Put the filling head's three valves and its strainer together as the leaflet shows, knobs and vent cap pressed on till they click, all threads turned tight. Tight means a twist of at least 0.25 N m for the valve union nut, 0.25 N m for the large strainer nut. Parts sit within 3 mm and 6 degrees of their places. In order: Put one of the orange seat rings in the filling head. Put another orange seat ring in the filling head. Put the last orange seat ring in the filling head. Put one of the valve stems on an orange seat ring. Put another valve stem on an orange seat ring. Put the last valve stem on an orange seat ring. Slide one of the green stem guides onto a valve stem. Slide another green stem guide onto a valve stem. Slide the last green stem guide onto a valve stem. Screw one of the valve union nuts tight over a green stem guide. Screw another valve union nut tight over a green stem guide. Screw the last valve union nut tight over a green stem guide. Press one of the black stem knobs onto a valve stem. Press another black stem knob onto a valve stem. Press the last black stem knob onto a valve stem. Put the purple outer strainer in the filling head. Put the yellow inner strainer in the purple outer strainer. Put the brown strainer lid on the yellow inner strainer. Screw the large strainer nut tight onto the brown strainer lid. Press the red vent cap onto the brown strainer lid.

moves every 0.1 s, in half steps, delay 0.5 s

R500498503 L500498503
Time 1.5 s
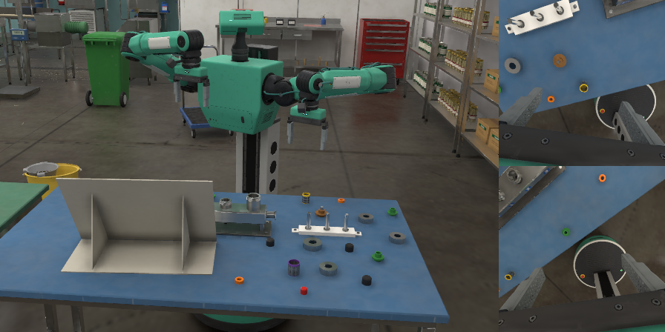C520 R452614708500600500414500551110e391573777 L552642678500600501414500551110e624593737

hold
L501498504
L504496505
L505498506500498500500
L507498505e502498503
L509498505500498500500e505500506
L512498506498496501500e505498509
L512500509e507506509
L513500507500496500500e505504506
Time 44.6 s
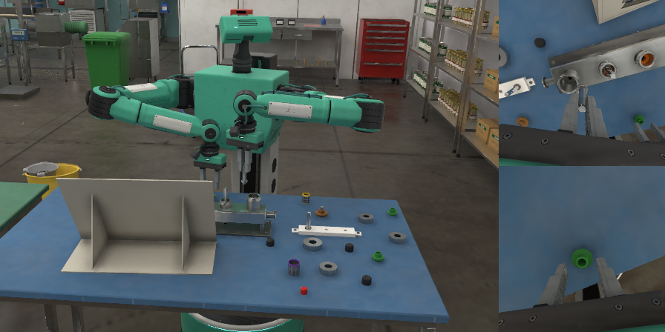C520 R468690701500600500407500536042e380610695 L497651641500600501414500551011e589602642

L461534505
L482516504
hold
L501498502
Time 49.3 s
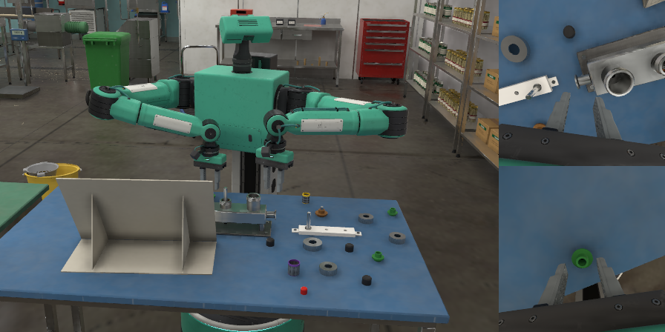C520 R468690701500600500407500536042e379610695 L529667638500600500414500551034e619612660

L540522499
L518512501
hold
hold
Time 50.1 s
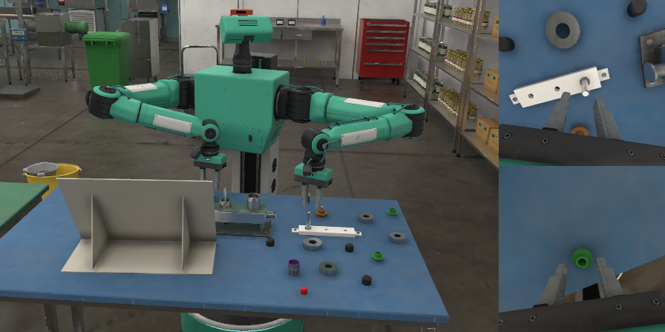C520 R468690701500600500407500536042e379610695 L554679636500600500414500551034e636617680

L497496502
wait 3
L497522505
L492546506
L492552506
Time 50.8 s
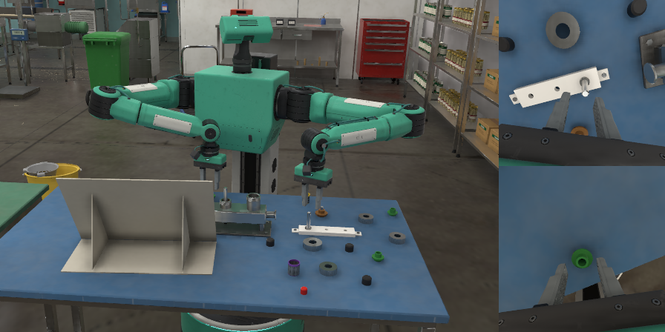C520 R468690701500600500407500536042e379610695 L554679636500600500414500551034e636617679

L495542504
L500522503
L500506503
hold
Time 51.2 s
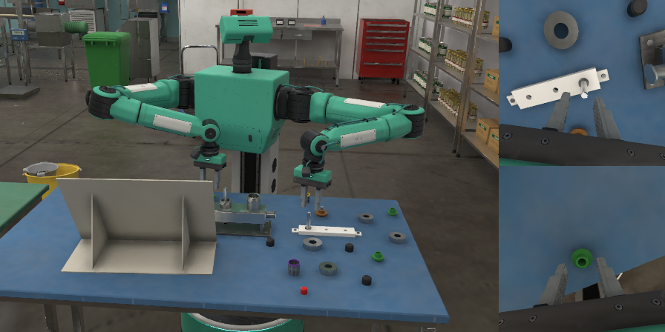C520 R468690701500600500407500536042e379610695 L553682637500600500414500551034e636617679

hold
L498498501500500500466
hold
hold
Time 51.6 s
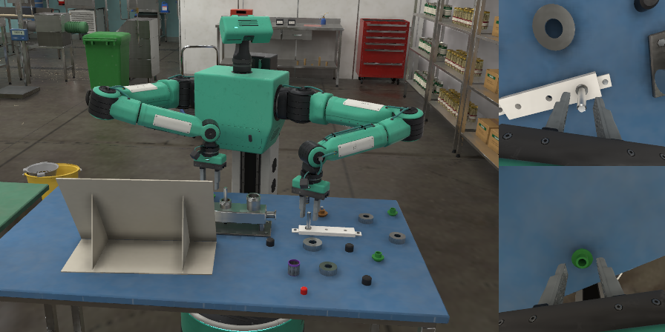C520 R468690701500600500407500536042e379610695 L553690637500600500414500551034e635619678

hold
hold
L500498503
L500496503
L500484503
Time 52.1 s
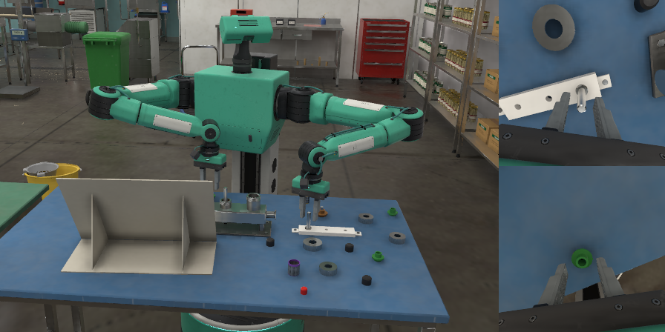C520 R468690701500600500407500536042e379610695 L553690637500600500414500551034e635619677

L497470502
L485448504
L471432505
L449422507
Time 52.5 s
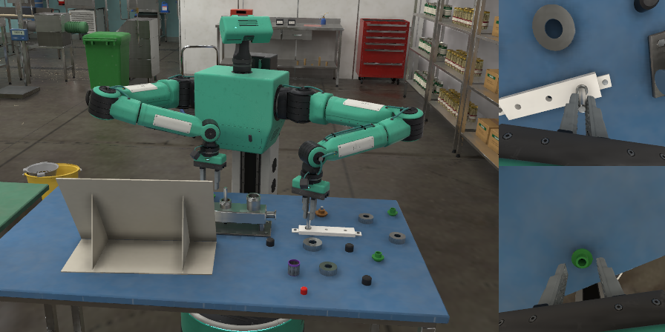C520 R468690701500600500407500536042e379610695 L553690637500600500414500551011e635619678

L431424509e457470445
L418426509e447468435
L416430510e435468434
L412436511
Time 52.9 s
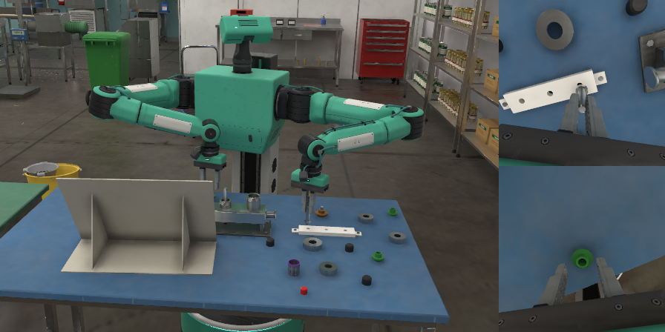C520 R468690701500600500407500536042e379610695 L551682637500600500414500551011e635618677

L409440510
L403448510
L401458509
L396468510
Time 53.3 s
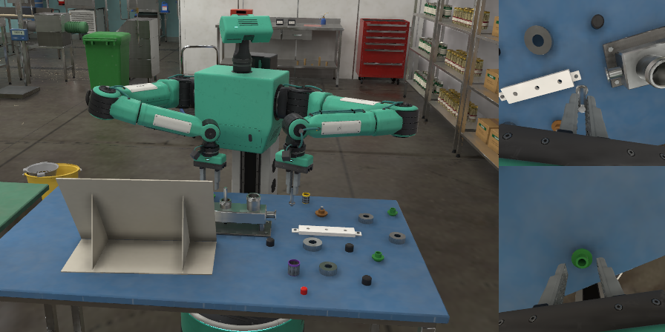C520 R468691701500600500407500536042e379610695 L536667638500600500414500551011e627613667

L395474511e398470451
L393480513
L392484511
L390488512
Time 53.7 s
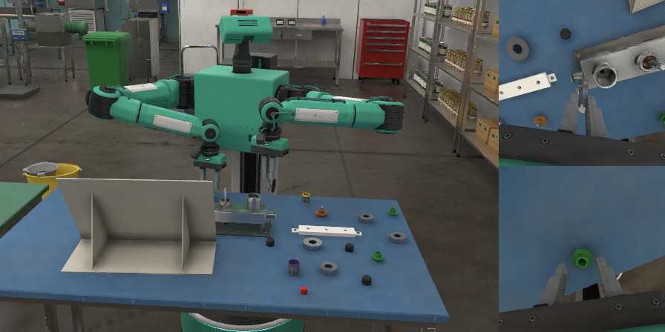C520 R468690701500600500407500536042e379610695 L516655639500600500414500551011e611606653

L389492511
L392498511e391490481
L392504511e389490488
L395514511
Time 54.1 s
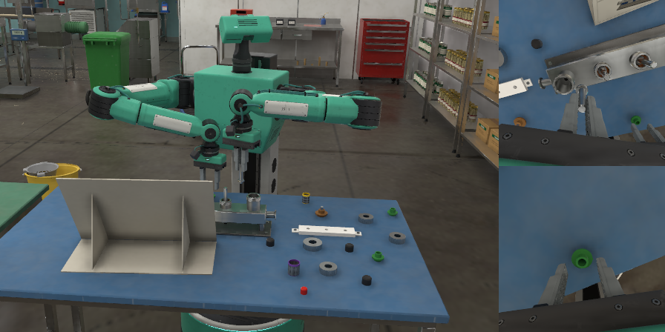C520 R468690701500600500407500536042e380610695 L494650641500600501414500551011e590600642

L396528510
L407540507
L419546507
L442540507
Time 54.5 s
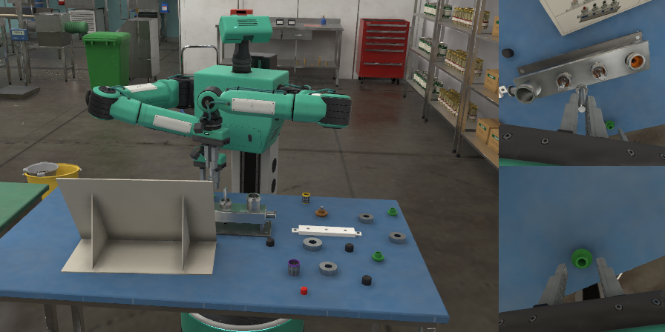C520 R468690701500600500407500536042e380610695 L471649643501600501414500551011e566598636

L464530506
L486514501
L497504500
hold
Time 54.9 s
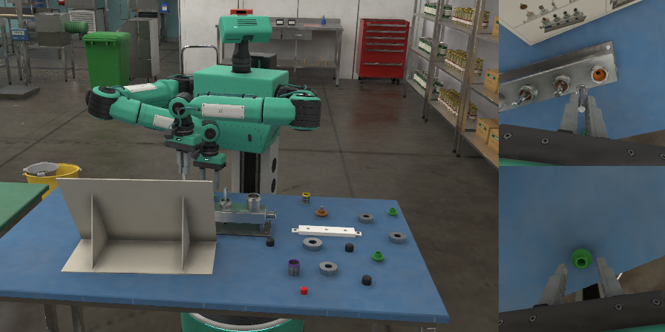C520 R468691701500600500407500536042e380610695 L450656644501600501414500551011e544600635

L501498502
hold
hold
L502498503
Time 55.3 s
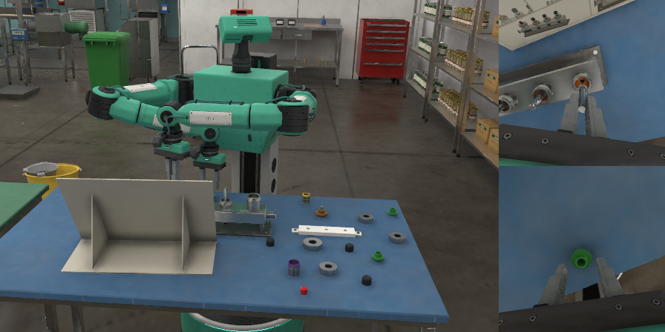C520 R468690701500600500407500536042e380610695 L443662645500600500414500551011e535604636

L504498502
hold
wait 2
R502516503 L500516503e493504501
R504534505 L498532504
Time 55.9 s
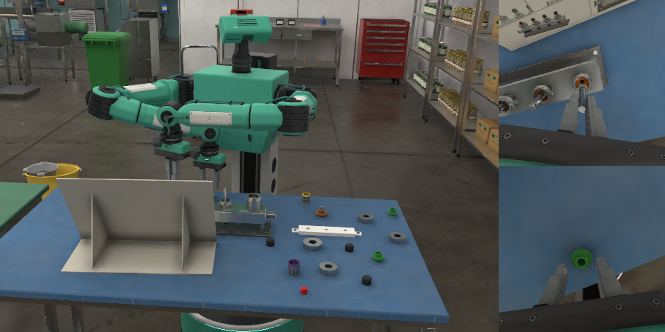C520 R468690701500600500407500536042e380610695 L443662645500600500414500551011e535604636

R502536506 L497538502
R502526503 L498532501
R501514502 L501524502
L502516503
R500498503 L502508503
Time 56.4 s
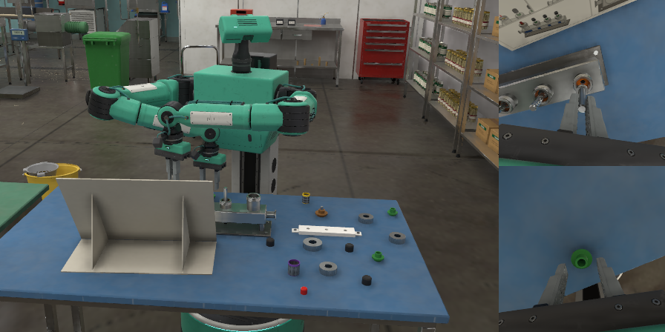C520 R468692701500600500407500536042e380610695 L443663645500600500414500551011e536604636

hold
hold
hold
hold
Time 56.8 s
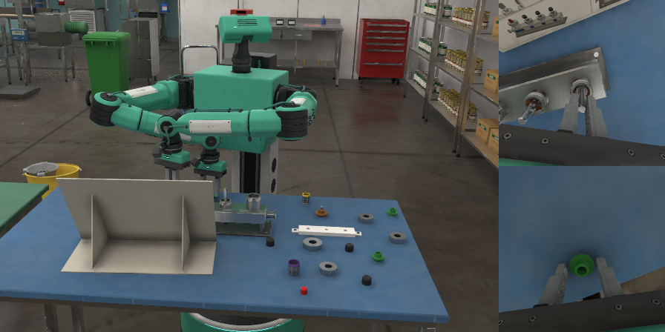C520 R469698702500600500407500536042e381615694 L442670645500600500414500551011e535608636

hold
R503498500
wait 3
R501498502500500500465 L501500502500500500531
hold
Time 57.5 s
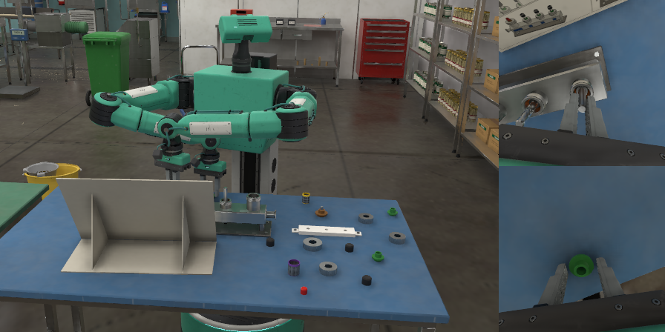C520 R468698702500600500407500536042e381615694 L442671645500600500414500551011e535608635

hold
hold
L504482502
L508454501
L533440500
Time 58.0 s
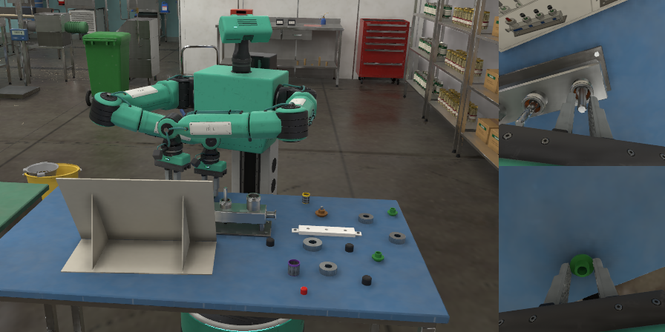C520 R469698701500600500407500536021e381615694 L442672645500600500414500551029e535608635

L567448498e565472495
R500490500 L598466495e590478495
R499472496 L609482493
R492452481 L615492494
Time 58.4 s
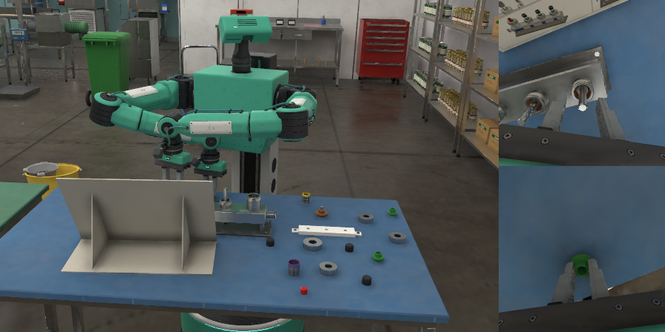C520 R469698701500600500407500536019e381615694 L443669645500600500414500551042e535608635

R479434458 L614498497
R469430438 L614500500
R462432426 L614500502e611506522
R461436421 L614504502e612506529
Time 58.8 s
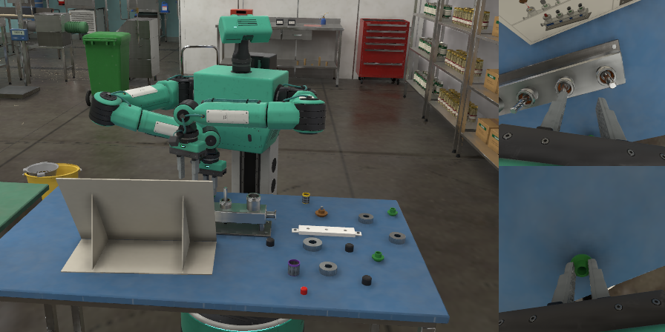C520 R468696701500600500407500536019e381614694 L458660644500600500414500551042e548602635

R463438420 L612508504e610512536
R461438418 L613512505e609514544
R460438420e486474518 L610514508
R460438420e494474512 L609518509
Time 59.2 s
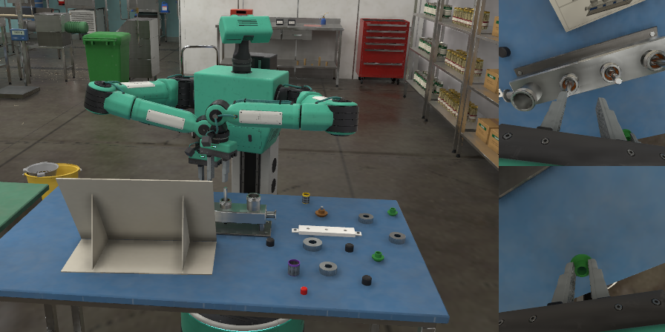C520 R464683691500600500407500536019e375606699 L482660643499600500414499551042e572603637

R459438418e502476506 L611520512
R457448417 L611522512
R459464415 L610520513
R463484427 L609520516
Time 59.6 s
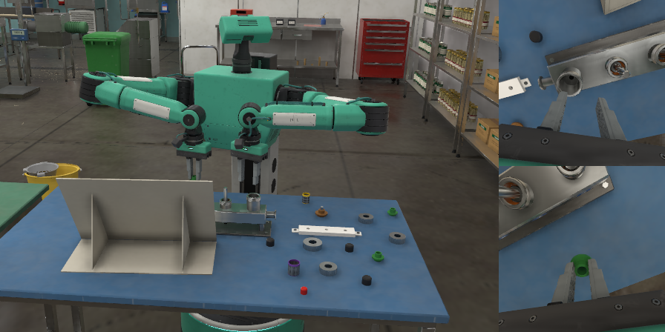C520 R456670673500600500407500536019e370599704 L506662644499600500414499551042e596605645

R472500448 L608520517
R484508470 L607520520
L608520522
L606518521
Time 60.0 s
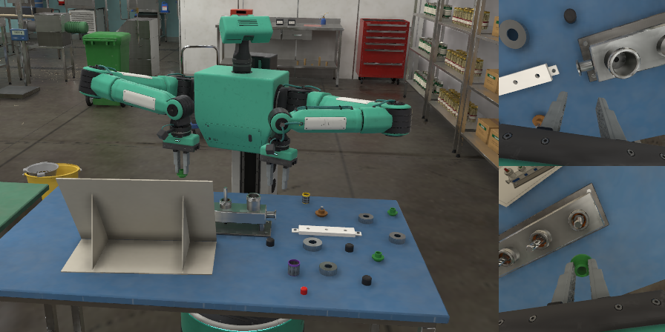C520 R447659655500600500407500536019e369594706 L529666646499600500414499551042e619610659

L607520523
L605520524
L607520526e533516624
L605520527e524520621
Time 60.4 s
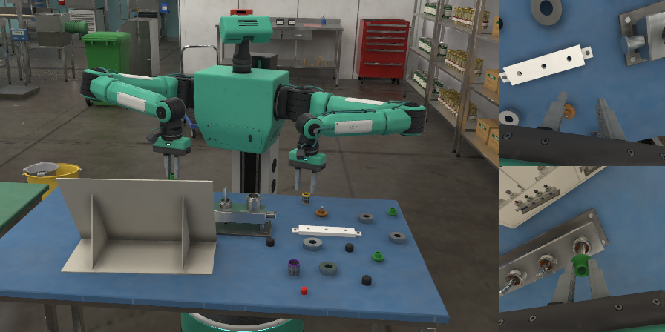C520 R442659645500600501407500536019e371596705 L553671649499600500414499551042e637616681

L603520528
L605520530
L604520533
L606520534e495508601
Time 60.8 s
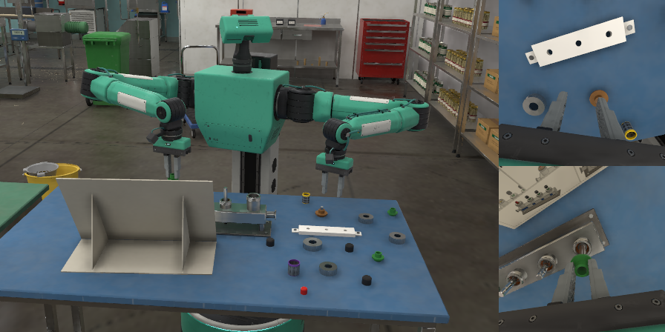C520 R442659645500600500407500536019e371596705 L576676654499600500414499551042e649619708

L603520534e492508593
L600522533e488506578
L594526533
L579528529
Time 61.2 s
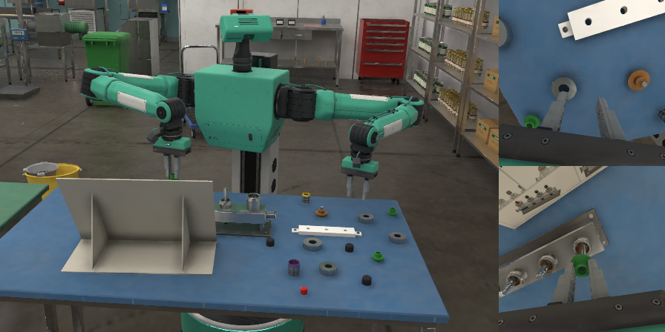C520 R442659645500600500407500536019e371596704 L598681660500600501414499551042e652622733

L556526522
L530516512
L511506507
L501498504
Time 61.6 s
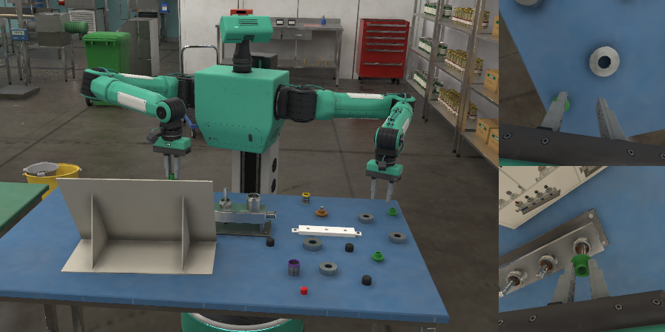C520 R442659645500600500407500536019e371596704 L620685667500600500414499551042e650624754

hold
hold
hold
L498498501
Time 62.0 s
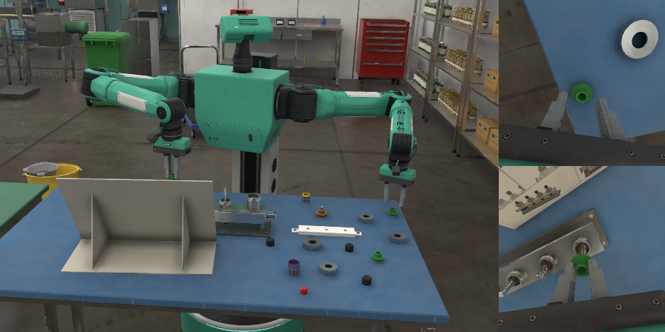C520 R442659645500600500407500536019e371596704 L631691671500600501414500551042e648623762

R497498502
L497498502
R498498504
R498498504
hold
R500500503 L500500503
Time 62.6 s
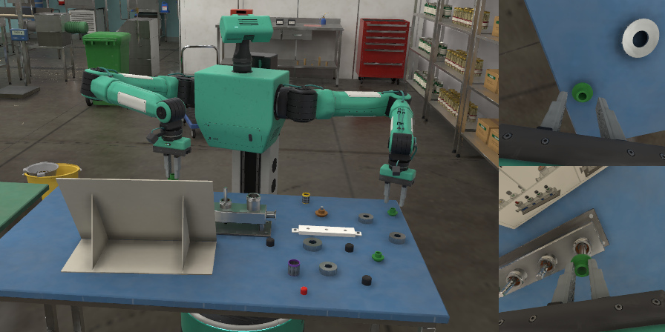C520 R442659645500600500407500536019e371596704 L631690671500600500414500551042e648623762

R500516503 L501516504e500510500
R498534501 L501530507
R498546501 L501532507
R500546503 L500524503
R500542503 L500512503
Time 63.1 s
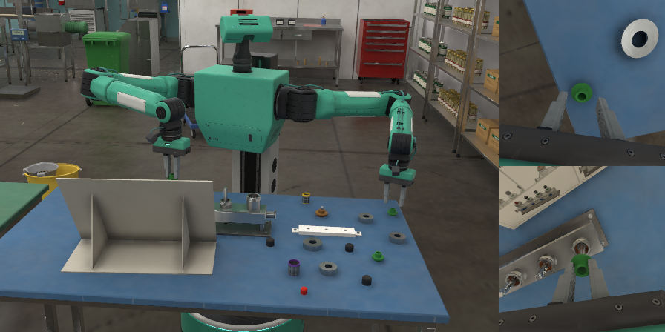C520 R442659645500600500407500536019e371596705 L631690671500600500414500551042e648622762

R498538504 L500502503
R497528502e502512496
R498518501e503502498
R500508503e503500498
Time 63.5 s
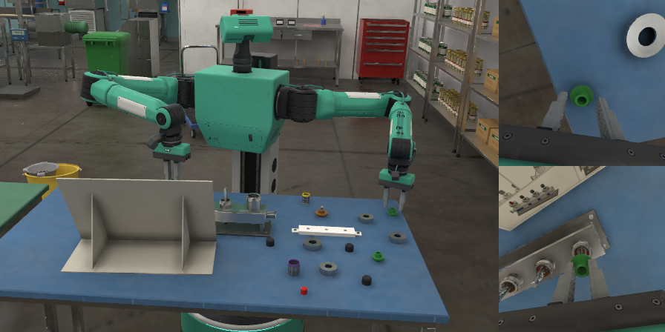C520 R442665645500600500407500536019e371599704 L631696672500600501414500551042e648624762

R500504503 L498498501
hold
hold
R500498503500500500514 L500498503498500501465
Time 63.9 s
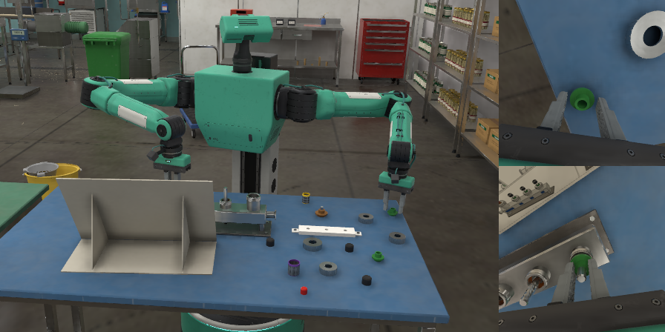C520 R442673645500600500407500536019e370603703 L631698672500600501414500551042e648624762

hold
hold
R497498502
R497494502 L498494501
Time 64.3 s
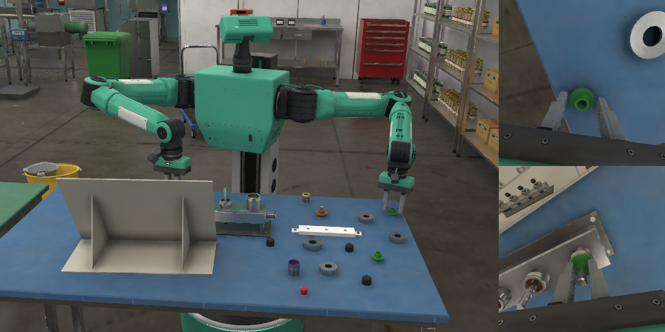C520 R442675645500600500407500536019e371603703 L631698672500600501414500551042e648624762

R498472504 L491478502
R502446509 L479462499
R505432529 L448452492e506500478
R510440555 L418452486e511502459
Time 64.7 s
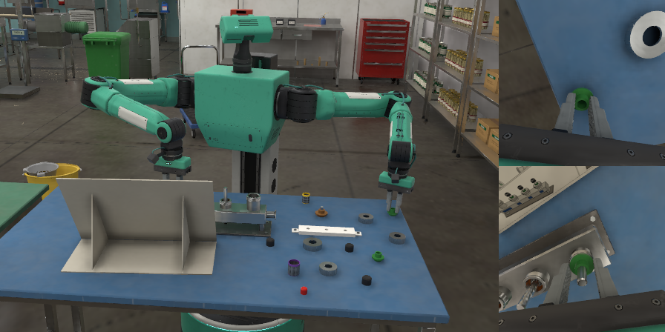C520 R442675645500600500407500536033e371603703 L631698672500600500414500551019e648624762

R515462580 L397458482e513502436
R515488600 L388464481e515498422
R508504608 L387468482500500500500e512502409
R498508608 L390468482e508498397
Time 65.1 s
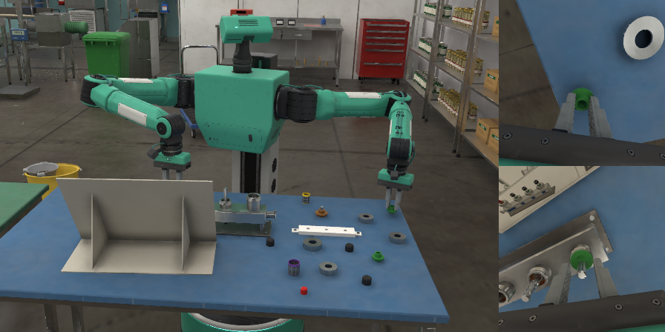C520 R442669646500600500407500536033e370601704 L629694672500600500414500551019e648623762

R483510608 L390470482e505494389
R467510604 L388470481e498494377
R448510592 L388468481
R431510580 L388470481
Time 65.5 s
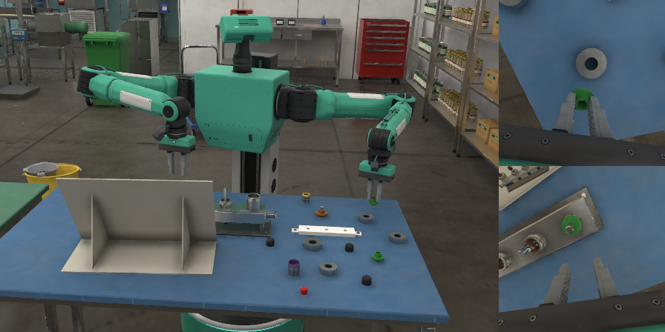C520 R445661661500600500407500536033e366595709 L609685667500600500414500551019e651623751

R414508562 L390470480
R405508547e442522614 L390468480
R398510532e449526616 L390468480
R396512520500500500500e461528612 L390470480500500500500
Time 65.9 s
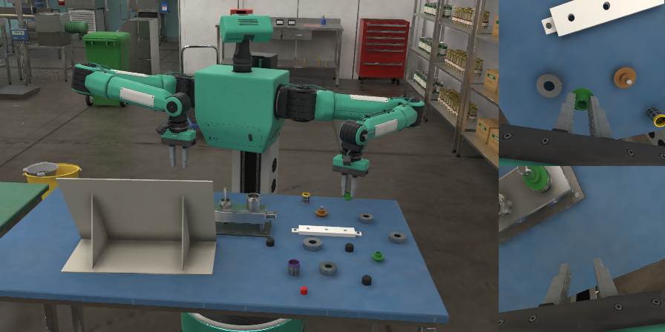C520 R442663683500600499407500536033e357594719 L586679662500600500414500551019e652622728

R399518511e471530599 L387470479
R410522505e480526582 L388470481
R432522500 L390468480
R457516501 L393470480
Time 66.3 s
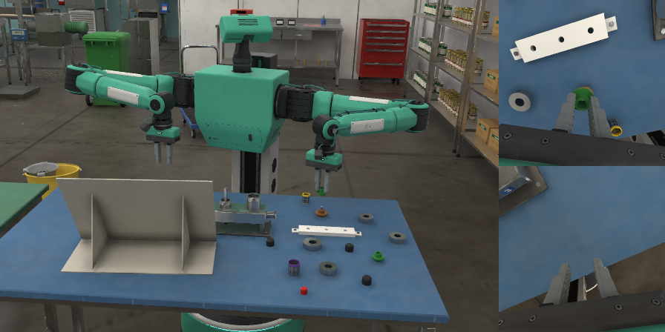C520 R425665696500600500407500536033e344599741 L562673658500600500414500551019e646618698

R480508500 L392470478e397466413
L392470478
L390470480
L390474480
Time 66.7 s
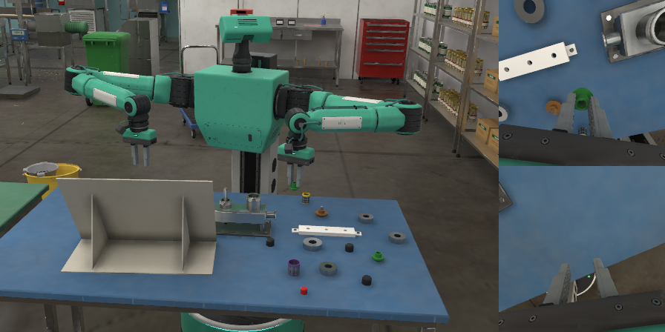C520 R404669698501600500407501536033e337605762 L538667653501600500414501551019e629612670

L391482481
L400494482e396486462
L422506485
L449512490
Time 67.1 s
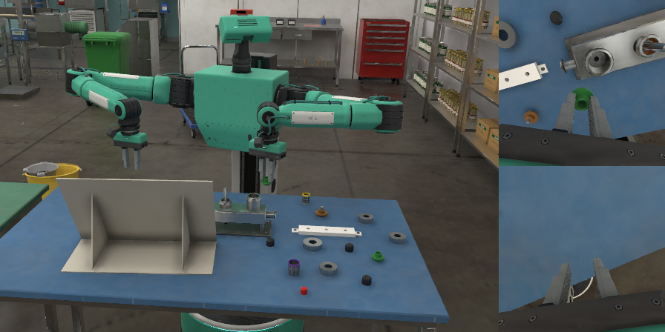C520 R398671698500600500407500536033e336607767 L515661648501600500414500551019e608605651

L476510496
hold
L504498502
hold
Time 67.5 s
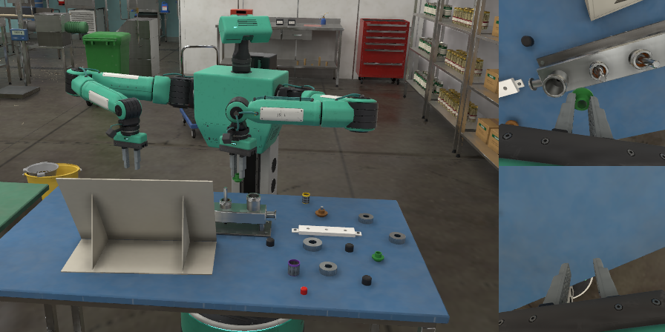C520 R398671698500600500407500536033e336607767 L492657643501600501414500551019e585602640

hold
hold
R503500500 L503500500
L506500501
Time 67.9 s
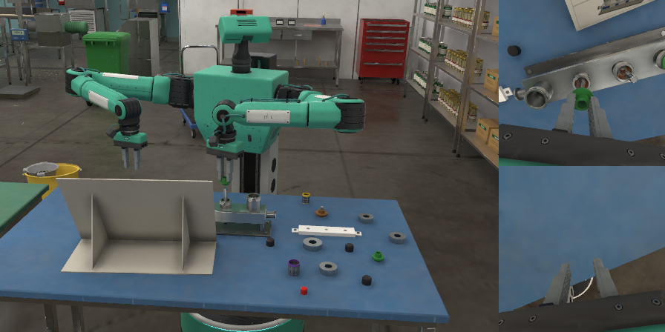C520 R398671698500600500407500536033e336607767 L485659641500600500414500551019e578602638

R503498500
R503498500
hold
hold
L500516503
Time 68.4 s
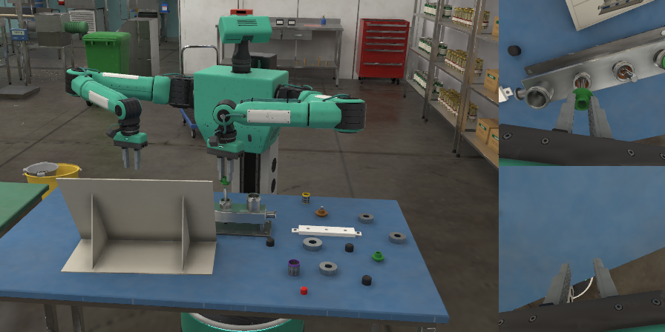C520 R398671698500600500407500536033e336607767 L485659641500600500414500551019e578602638

L500534503
L500544503
L501544502
L501542502
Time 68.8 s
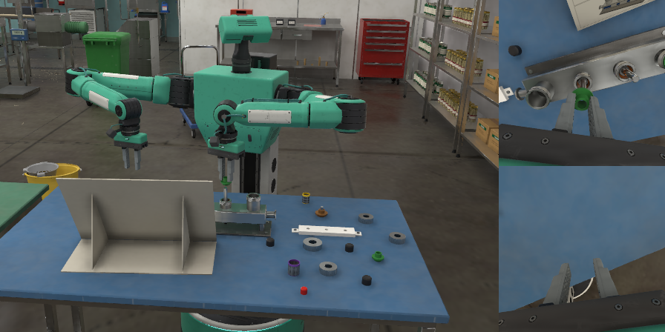C520 R398671698500600500407500536033e336607766 L485659641500600500414500551019e578602638

L501536502
L501528502
L501520502
hold
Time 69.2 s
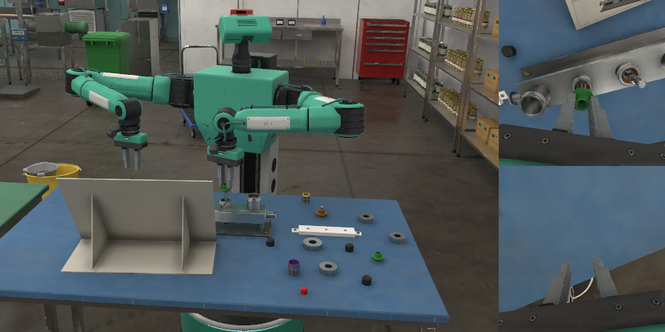C520 R398671698500600500407500536033e336607766 L485667642500600500414500551019e578605638

L501502502
hold
hold
L501498502500500500523
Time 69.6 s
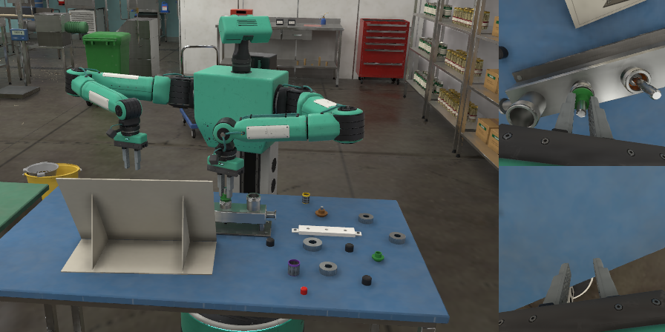C520 R398671698500600500407500536033e336607766 L485674642500600500414500551019e578609637

hold
hold
hold
L503484500e503490500
L507458499e505476503
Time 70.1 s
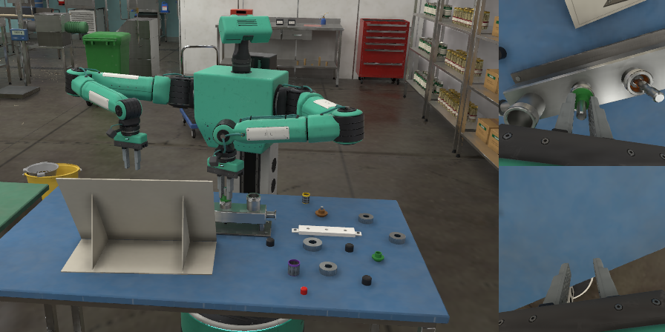C520 R398671698500600500407500536033e336607766 L485675642500600500414500551019e577610637

L522438493500496500500e525470509
L549432482500490500500e548470519
L575450469500488500500
L593480463500486500500
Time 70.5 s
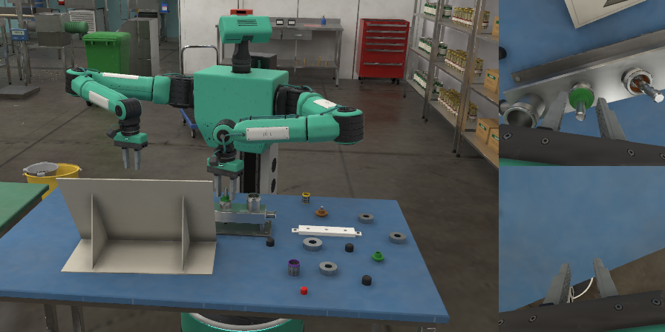C520 R398671698500600500407500536033e336607766 L485675642500600500414500551042e577609637

L600506459500486500500
L602520458500484500500
L602524458500482500500e580518544
L599524461500482500500e574512546
